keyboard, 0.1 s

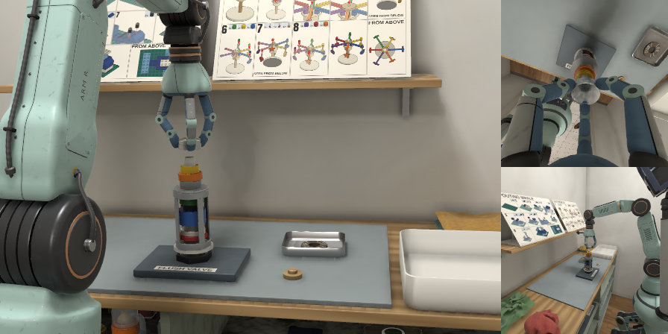R -124 188 1191, -1 100 0, 95 1 -30, 36, tips 0 -24 145, 23 14 146, -23 14 146. Base. Camera 450, -1 20 98, 100 3 0

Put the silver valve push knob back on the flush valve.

> x15 thumb 0 0 1 middle 0 0 1
